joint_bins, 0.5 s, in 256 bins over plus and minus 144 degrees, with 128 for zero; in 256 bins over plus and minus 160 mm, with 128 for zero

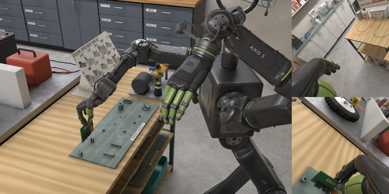R joints 99 13 -104 79 63 -81 96, 600 -49 142, 1 1 -100, 91 -42 0, 0, tips 14 42 124, 23 53 126, 5 54 125, -10 41 57, -22 41 52. L joints 28 130 20 103 111 -102 53, 272 418 507, 0 1 -100, -77 -64 0, 96, tips 15 12 123, 21 -106 124, 4 -106 125, -13 -107 122, -28 -104 102. Torso joints 445. Base. Camera 385 1085 939, -3 -86 -51, -100 5 -1

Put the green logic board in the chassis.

135 146 129 151 131 123 128 0 128 128 128 128 128 128 128 128 128 128 129 127 128 128 128 128 128 128 128 128 128 128 255 128 128 128 128 128 128 128 128 128 128 128 128 128 128 128 127 128 128 128
